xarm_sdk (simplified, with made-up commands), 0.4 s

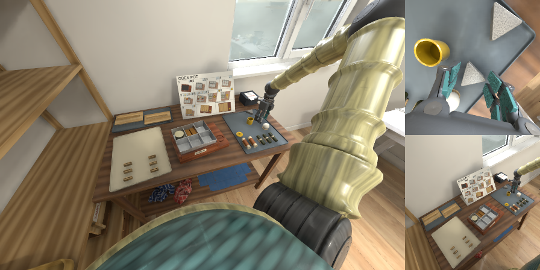R 539 -820 35, 0 0 -100, 5 -100 0, 61. Head -33 46. Camera 118 -51 652, 59 -37 -72, -54 -84 0
arm.set_servo_cartesian([539.0, -819.9, 35.2, 179.8, -0.1, 2.7])
arm.set_gripper_position(460)
head.move(-32.7, 45.7)

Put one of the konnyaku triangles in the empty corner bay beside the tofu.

arm.set_servo_cartesian([538.6, -820.6, 34.0, 179.9, -0.2, 2.7])
arm.set_gripper_position(312)
head.move(-32.5, 45.7)
